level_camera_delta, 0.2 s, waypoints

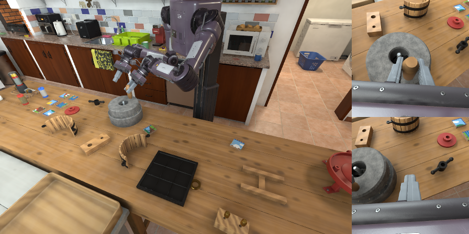R -394 457 972, -47 66 -58, -78 0 63, 0. L -291 469 859, -66 62 -42, -53 0 85, 27. Base. Camera 636, -1 62 79, 100 1 0

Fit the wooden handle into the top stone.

R500500500500500500540 L500500500500500500529 B500500500
